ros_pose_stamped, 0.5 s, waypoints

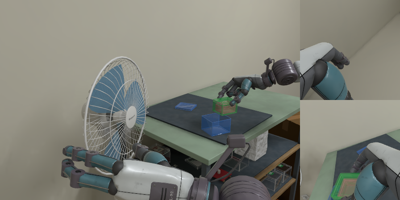R 683 -429 144, 50 60 -62, 77 -63 1, 42, tips 21 15 153, 21 100 155, 9 55 79. L 713 366 283, 92 -40 -2, -39 -89 -24, 119, tips 21 14 152, 30 -130 154, 6 -130 154. Base. Camera 421 722 537, 46 -83 -32, -88 -48 -3
right_pose: {position: {x: 0.6834, y: -0.4285, z: 0.1444}, orientation: {x: -0.814, y: -0.387, z: -0.393, w: 0.182}}
right_gripper: {position: 0.0422}
right_thumb: {thumb_x: 0.0211, thumb_y: 0.0150, thumb_z: 0.1531}
right_index: {index_x: 0.0211, index_y: 0.1003, index_z: 0.1547}
right_middle: {middle_x: 0.0086, middle_y: 0.0549, middle_z: 0.0789}
left_pose: {position: {x: 0.7127, y: 0.3659, z: 0.2826}, orientation: {x: 0.677, y: -0.229, z: 0.697, w: 0.056}}
left_gripper: {position: 0.1190}
left_thumb: {thumb_x: 0.0214, thumb_y: 0.0135, thumb_z: 0.1519}
left_index: {index_x: 0.0299, index_y: -0.1296, index_z: 0.1536}
left_middle: {middle_x: 0.0058, middle_y: -0.1302, middle_z: 0.1545}
base: {forward: 0.0000, left: 0.0000, turn_left: 0.000}

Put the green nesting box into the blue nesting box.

right_pose: {position: {x: 0.7095, y: -0.3843, z: 0.1344}, orientation: {x: -0.814, y: -0.387, z: -0.394, w: 0.182}}
right_gripper: {position: 0.0271}
right_thumb: {thumb_x: 0.0216, thumb_y: 0.0264, thumb_z: 0.1523}
right_index: {index_x: 0.0224, index_y: 0.0898, index_z: 0.1537}
right_middle: {middle_x: 0.0086, middle_y: 0.0541, middle_z: 0.0791}
left_pose: {position: {x: 0.7125, y: 0.3659, z: 0.2827}, orientation: {x: 0.677, y: -0.229, z: 0.697, w: 0.057}}
left_index: {index_x: 0.0299, index_y: -0.1295, index_z: 0.1536}
left_middle: {middle_x: 0.0058, middle_y: -0.1301, middle_z: 0.1545}
base: {forward: 0.0001, left: -0.0001, turn_left: 0.000}
